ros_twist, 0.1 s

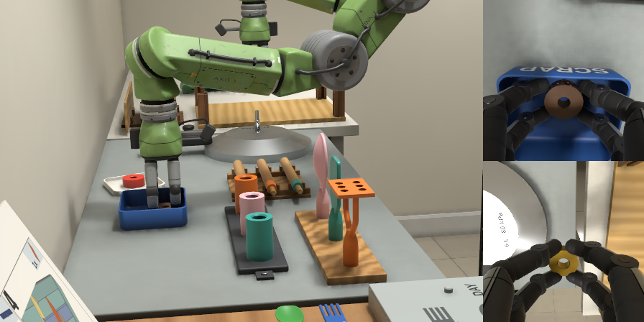R 453 -180 930, 0 0 -100, 34 -94 0, 3, tips 19 -9 146, 18 10 145, -18 10 146, -18 -10 145. L 461 434 820, 0 0 -100, -35 93 0, 30, tips 18 23 146, 18 -23 146, -18 -23 147, -18 24 147. Base. Camera -9 1637 1236, 26 -93 -26, -97 -26 -4

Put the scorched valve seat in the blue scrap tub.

right_twist: {linear: {x: 0.000, y: 0.000, z: 0.000}, angular: {x: 0.00, y: 0.00, z: 0.00}}
right_gripper: {position: 0.000}
right_thumb: {thumb_x: 0.000, thumb_y: 0.000, thumb_z: 0.000}
right_index: {index_x: 0.000, index_y: 0.000, index_z: 0.000}
right_middle: {middle_x: 0.000, middle_y: 0.000, middle_z: 0.000}
right_ring: {ring_x: 0.000, ring_y: 0.000, ring_z: 0.000}
left_twist: {linear: {x: 0.000, y: 0.000, z: 0.090}, angular: {x: 0.00, y: 0.00, z: 0.00}}
left_gripper: {position: 0.031}
left_thumb: {thumb_x: 0.000, thumb_y: 0.000, thumb_z: 0.000}
left_index: {index_x: 0.000, index_y: 0.000, index_z: 0.000}
left_middle: {middle_x: 0.000, middle_y: 0.000, middle_z: 0.000}
left_ring: {ring_x: 0.000, ring_y: 0.000, ring_z: 0.000}
cmd_vel: {linear: {x: 0.000, y: 0.000}, angular: {z: 0.00}}
